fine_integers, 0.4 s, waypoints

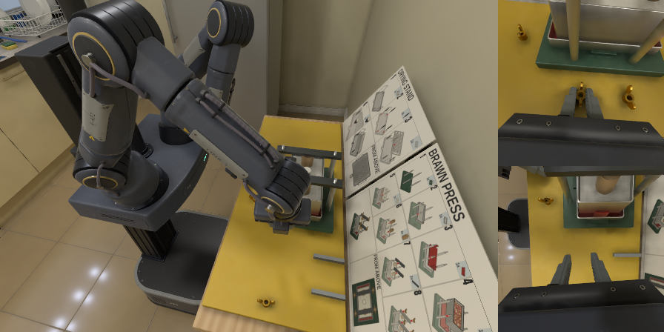R 484 -196 137, -3 31 -95, 100 9 0, 34. L 378 38 28, 71 1 -71, 0 -100 -1, 16. Base. Camera 514 -541 665, -20 69 -70, 97 24 -5
48360,-19553,13660,-19534,-21345,-3081,3365,37829,3761,2828,-28956,-3,-11989,1594,0,0,0

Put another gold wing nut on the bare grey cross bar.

47910,-23698,11506,-14661,-25469,-1674,3365,37830,3776,2830,-28955,-5,-11989,0,1,-4,-3
